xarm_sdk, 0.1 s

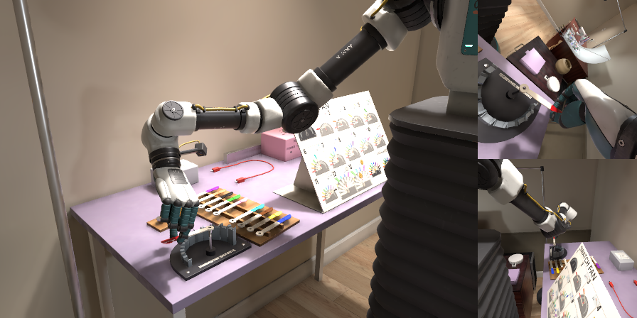R 507 -377 88, 28 3 -96, 5 100 5, 1, tips 15 35 125, 16 59 125, 6 44 70, -10 41 62, -21 39 57. Base. Camera 882 229 508, -63 -70 -34, -74 67 -1
arm.set_servo_cartesian([507.3, -376.8, 87.7, 177.2, 16.2, 176.3])
arm.set_gripper_position(10)
arm.move_thumb(14.8, 35.4, 124.8)
arm.move_index(15.6, 59.1, 125.4)
arm.move_middle(6.5, 43.8, 70.5)
arm.move_ring(-9.7, 41.1, 62.5)
arm.move_little(-20.9, 39.1, 57.3)
base.move(0.0, 0.0, 0.0)

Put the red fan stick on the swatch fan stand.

arm.set_servo_cartesian([508.6, -375.2, 85.3, 177.1, 16.2, 176.3])
arm.set_gripper_position(0)
arm.move_thumb(14.9, 38.7, 123.9)
arm.move_index(15.6, 56.2, 124.5)
arm.move_middle(6.4, 43.5, 71.0)
arm.move_ring(-9.8, 40.8, 62.6)
arm.move_little(-21.3, 39.0, 57.4)
base.move(0.1, 0.0, 0.0)
